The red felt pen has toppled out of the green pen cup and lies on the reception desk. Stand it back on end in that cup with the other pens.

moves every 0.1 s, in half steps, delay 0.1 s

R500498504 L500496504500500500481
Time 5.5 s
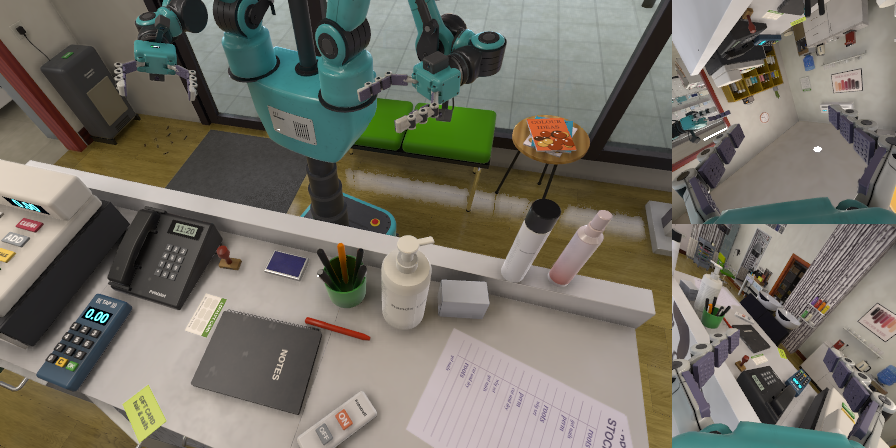C552 R400601427529507405413461470116e419526544 L510606404413507451548494413116e515531478

L494500494498498498500
L488506477496496498463
R500496504 L478514448489490489500
L468518419478480478471
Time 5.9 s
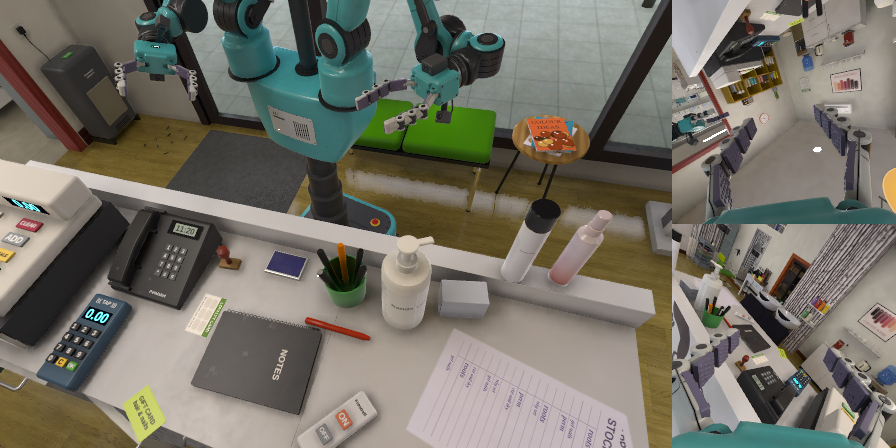C552 R400601428529507405413461470116e419526544 L508607401414507450550491414079e515531477

L465520401467470465500
L462520393460462453474
L464518395456456440500
L468516399455452432474
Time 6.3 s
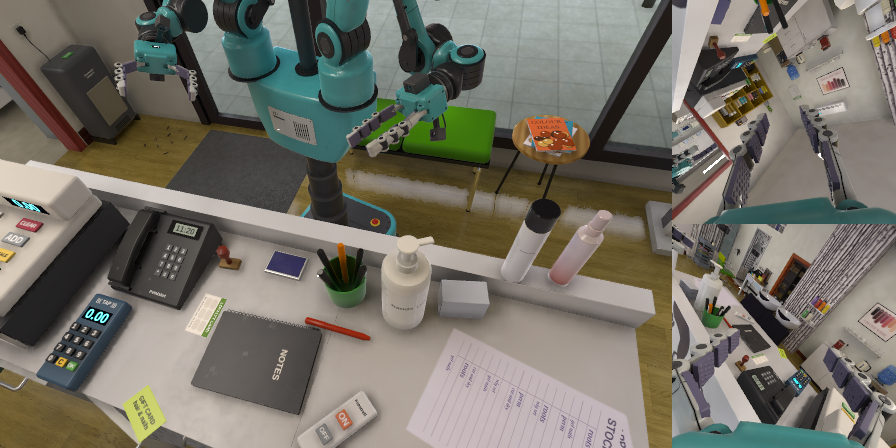C552 R400601427529507405413461470116e419526544 L502611384426513434558464427042e510530476

L469516405460450425500
L471516409464450421500
L471518411470452417500
L471518413479454414500
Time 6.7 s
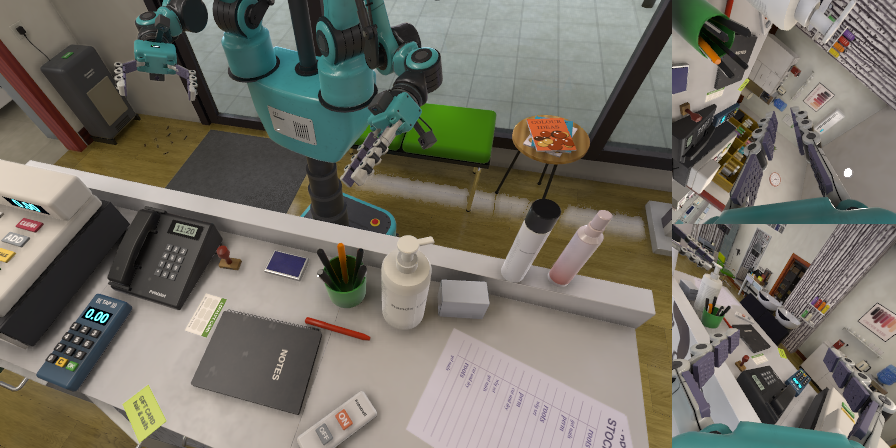C552 R400601428529507405413461470116e419526544 L497615369453523415552429452023e501528481

L472516422484460419500
L473510434490466427500
L476504446495472439500
L477502456498478450500
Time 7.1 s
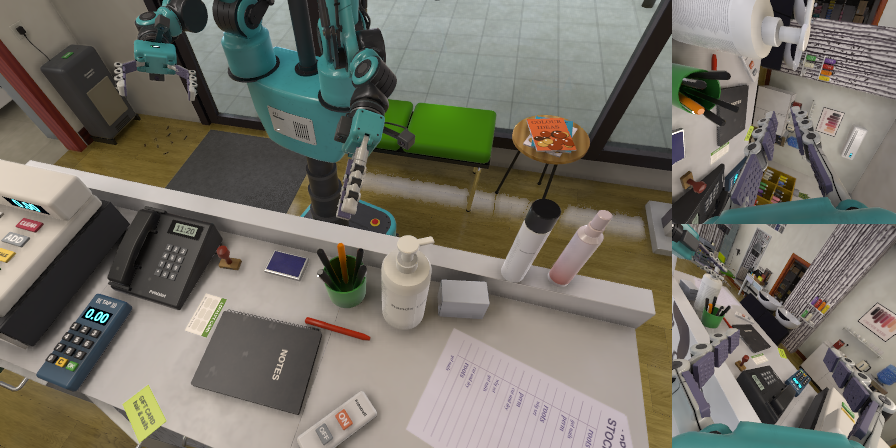C552 R400601428529507405413461470116e419526544 L494619357482532407527410465023e496527482

L479502462499482458500
L481502466501484462500
L481506466505484460500
L481510462509484457500
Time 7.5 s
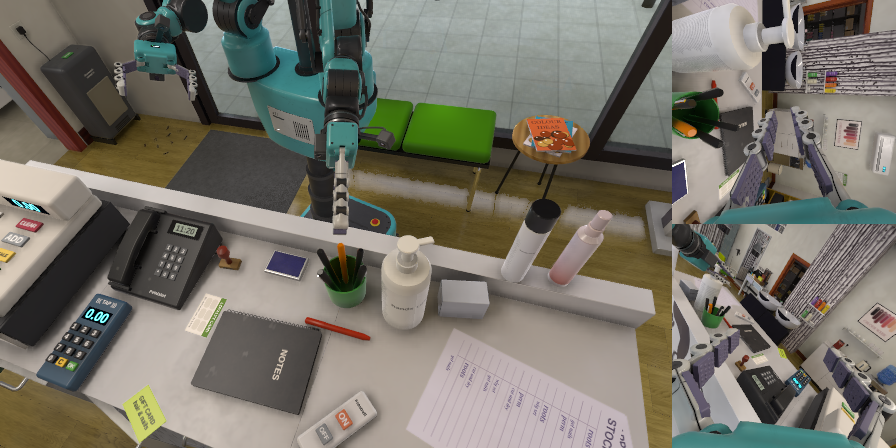C552 R400601428529507405413461470116e419526544 L490620351498535406510407465023e494528479

L477516456516480449500
L474522448523474438500
L468528441530470428500
L465532439538470423500
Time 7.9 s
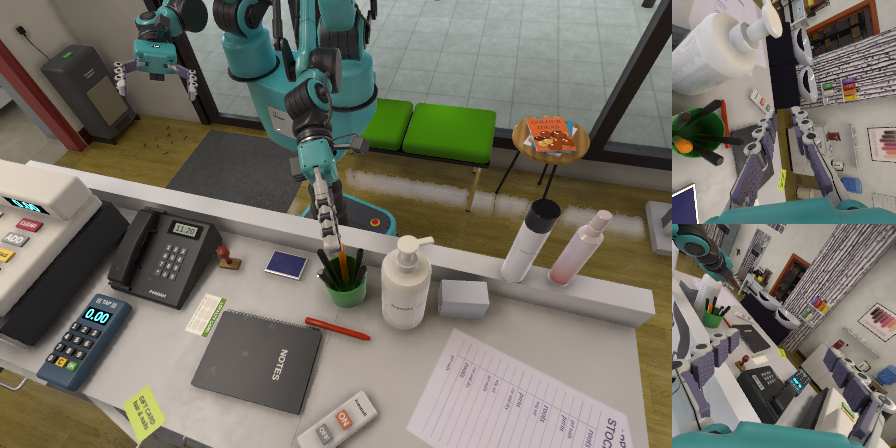C552 R400601428529507405413461470116e419526544 L486625343521543412486412454023e488530470

L460536443548470423500
L458542451560472428500
L457550461569474435500
L458556469577476444500
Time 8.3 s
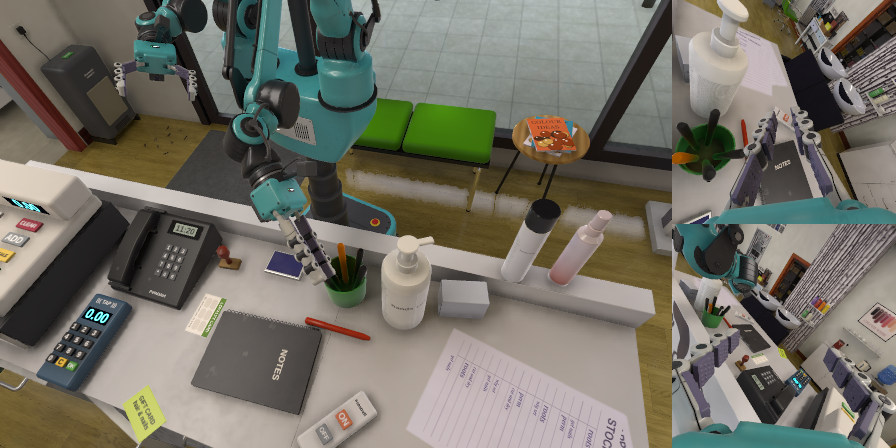C552 R400601428529507405413461470116e420526544 L480632334552551431465439429023e477539453

L458566477584478452500
L457576487589480463500
L460594499582484474500
L465610511569488485500
